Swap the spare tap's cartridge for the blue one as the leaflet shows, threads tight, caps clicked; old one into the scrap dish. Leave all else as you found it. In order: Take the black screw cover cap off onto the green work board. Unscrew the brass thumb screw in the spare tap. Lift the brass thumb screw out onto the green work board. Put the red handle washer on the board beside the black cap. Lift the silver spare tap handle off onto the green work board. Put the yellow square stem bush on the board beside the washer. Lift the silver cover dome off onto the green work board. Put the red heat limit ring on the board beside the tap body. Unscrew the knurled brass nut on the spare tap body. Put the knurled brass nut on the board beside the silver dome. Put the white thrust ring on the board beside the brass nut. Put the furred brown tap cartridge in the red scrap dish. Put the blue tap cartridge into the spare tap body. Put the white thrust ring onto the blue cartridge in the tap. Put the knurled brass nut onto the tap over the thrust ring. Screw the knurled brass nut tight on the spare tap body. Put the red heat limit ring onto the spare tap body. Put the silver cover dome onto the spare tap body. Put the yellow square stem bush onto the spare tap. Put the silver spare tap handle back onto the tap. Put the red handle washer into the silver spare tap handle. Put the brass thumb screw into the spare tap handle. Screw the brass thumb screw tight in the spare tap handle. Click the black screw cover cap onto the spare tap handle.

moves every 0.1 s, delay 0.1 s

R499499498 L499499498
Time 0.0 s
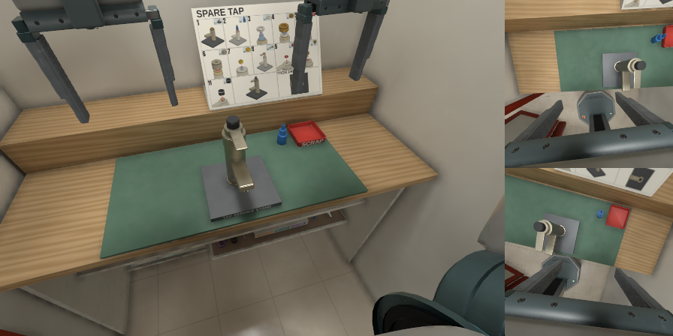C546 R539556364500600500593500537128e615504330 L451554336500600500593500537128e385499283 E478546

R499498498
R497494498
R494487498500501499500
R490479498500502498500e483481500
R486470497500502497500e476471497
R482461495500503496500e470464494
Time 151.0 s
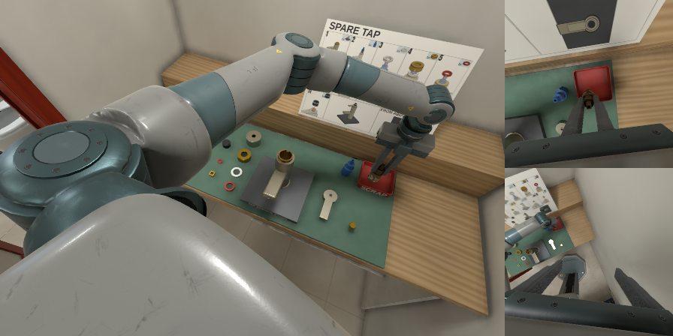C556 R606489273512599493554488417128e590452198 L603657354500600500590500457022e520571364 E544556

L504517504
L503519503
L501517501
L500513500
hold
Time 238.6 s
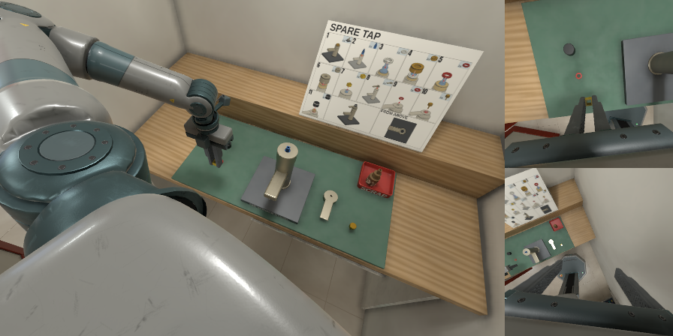C556 R606489274512599493554488417128e591452198 L473656362500600500591500459016e395556360 E544556

L546443492e539488528
L549445492
L552446491499501501500
L554450490
L557454490499500502500
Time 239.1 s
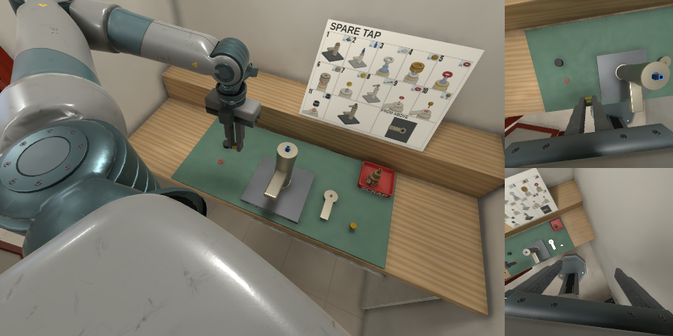C556 R606489274512599493554488417128e591452198 L491632360499600500591501458016e409550370 E544556

L559459490e569477526
L562467489
L563477489500501501500
L554497490
L541515492
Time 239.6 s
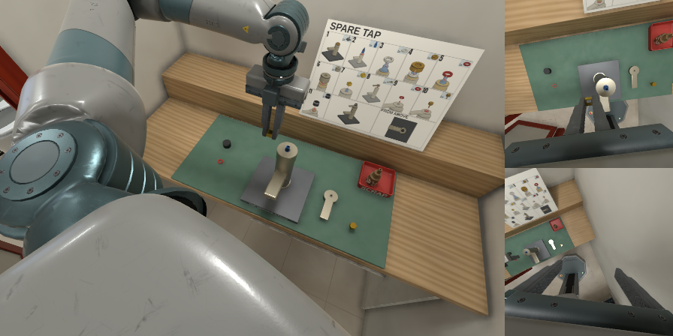C556 R606489274512599493554488417128e590452198 L516617356496600499591503458016e437542381 E544556

L524524495
L511523498
L502515498
hold
hold
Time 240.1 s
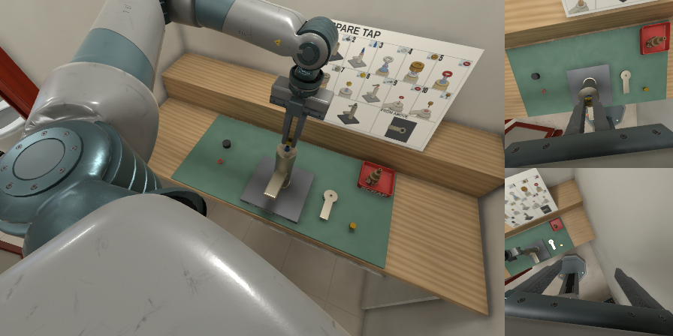C556 R606489273512599493554488417128e590452198 L527624354496600499590503457016e450545383 E544556

hold
L501499499
hold
L500500499
L500502498500499500500
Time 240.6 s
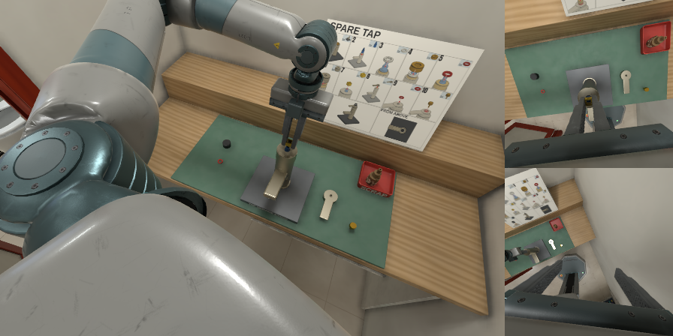C556 R606489273512599493554488417128e590452198 L527624354496600499590503457016e450545383 E544556

L499504498
L500505498
L498504498
L496502497
L494500496
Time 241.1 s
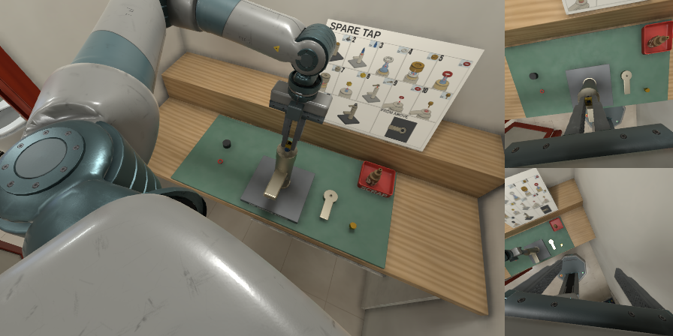C556 R606489273512599493554488417128e590452198 L527626354496600499591503458016e450546383 E544556

L495501497501500498500
L497501498501500497500
L500502499
L501502500501500498500
Le502498500
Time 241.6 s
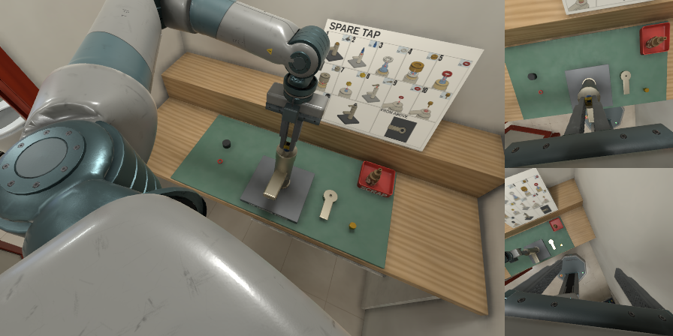C556 R606489273512599493554488417128e590452198 L526627354499600500591500458016e447547383 E544556

hold
hold
hold
hold
L500502499
L500505499
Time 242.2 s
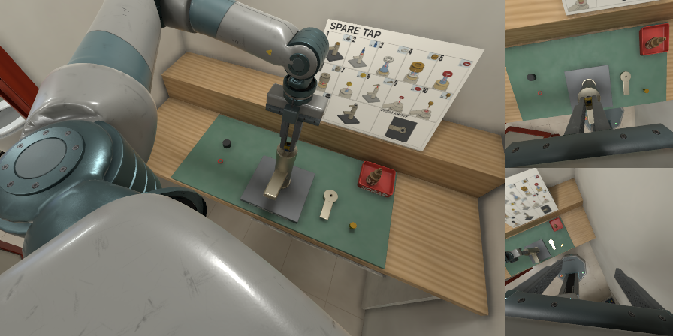C556 R606489274512599493554488417128e590452198 L526627354500600500591500458016e447546383 E544556

L500507499
L500506499
L500504499
hold
hold
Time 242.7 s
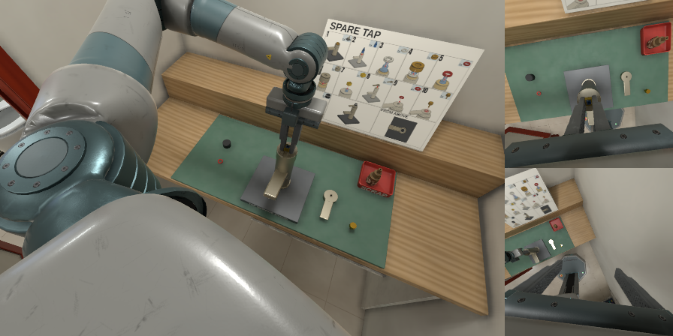C556 R606489274512599493554488417128e590452198 L526630354500600500591500458016e448548383 E544556

hold
L500499499500500500516
hold
hold
hold
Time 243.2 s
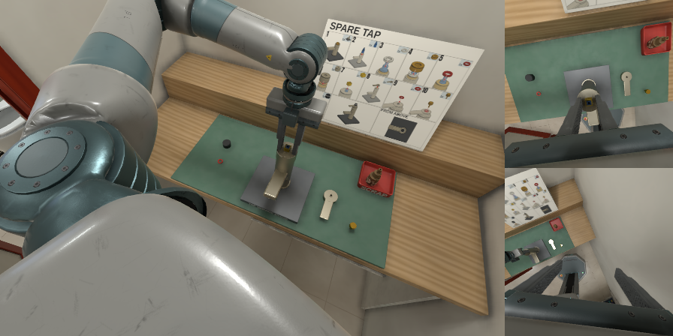C556 R606489274512599493554488417128e590452198 L526630354500600500591500458032e448548383 E544556

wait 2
L500489499
L501477498
L509464496
L519459491
L536472486e543483502
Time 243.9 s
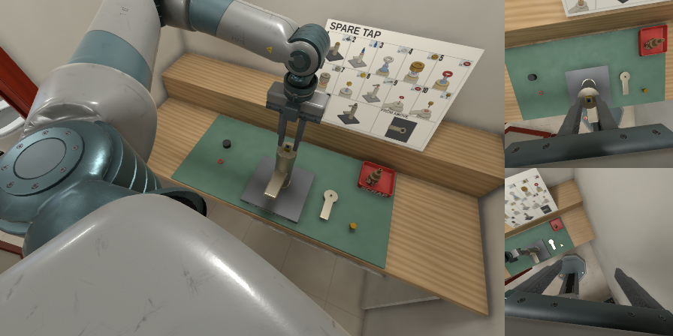C556 R606489273512599493554488417128e590452198 L527624354500600500591500458032e448545383 E544556

L550493481500500501529e561492502
L557516479e568505501
L557533479e567516498
L551545481
L545552483
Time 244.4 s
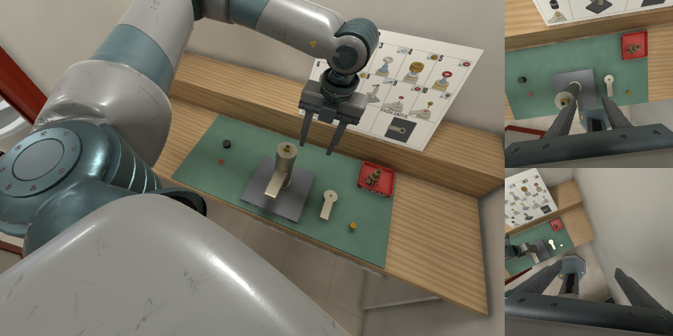C556 R606489274512599493554488417128e590452198 L546622347499600500591501458061e470543384 E544556

L539557485
L533562486
L527566489
L521567491
L515563494e520538489
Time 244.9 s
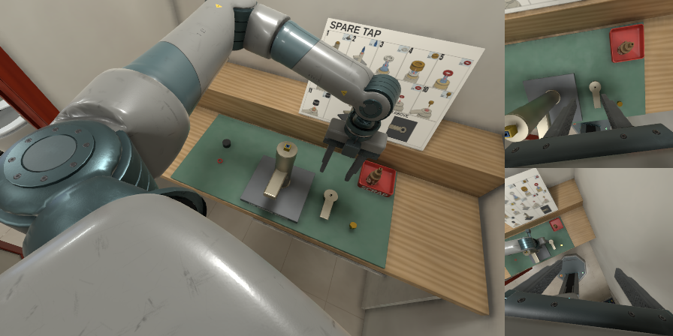C556 R606488273512599493554488417128e590452198 L562645341499600500591501458061e490557380 E544556

L509556496
L504543498
L501530499
L500517499
hold
